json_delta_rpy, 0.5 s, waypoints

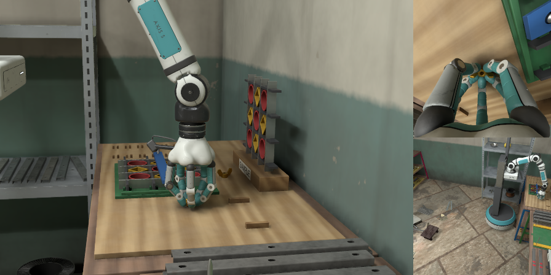R 565 -149 27, 0 0 -100, 99 10 0, 14, tips 0 -17 145, 16 -5 146, 7 12 145, -8 11 144, -14 -3 145. Base. Camera 396 -1246 414, 18 96 -21, 98 -18 1

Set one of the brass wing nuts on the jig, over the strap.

{"arm": {"position": {"x": -3.7, "y": 8.9, "z": 24.2}, "rotation": {"roll": 0.0, "pitch": 0.1, "yaw": 1.0}, "grip": 0.00, "thumb": {"thumb_x": 0.0, "thumb_y": 7.0, "thumb_z": -3.5}, "index": {"index_x": -11.5, "index_y": 3.3, "index_z": -6.1}, "middle": {"middle_x": -1.3, "middle_y": -7.4, "middle_z": -3.3}, "ring": {"ring_x": 4.5, "ring_y": -5.5, "ring_z": -3.4}, "little": {"little_x": 7.2, "little_y": -2.0, "little_z": -2.9}}}
